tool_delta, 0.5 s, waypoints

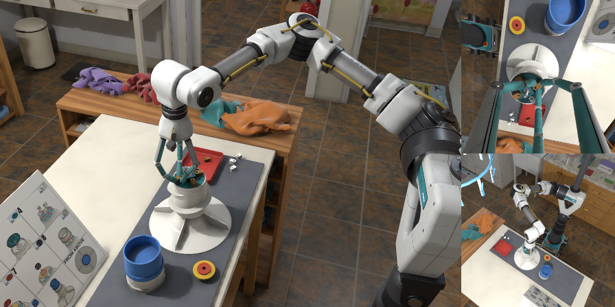R -109 782 852, 0 100 0, -85 0 52, 11, tips 0 -11 199, 10 6 199, -11 7 199. Base. Camera 979, 2 63 77, 100 -4 0

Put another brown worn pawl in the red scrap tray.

R488502460500500500489t500507498i492495497m509494497 B500500500
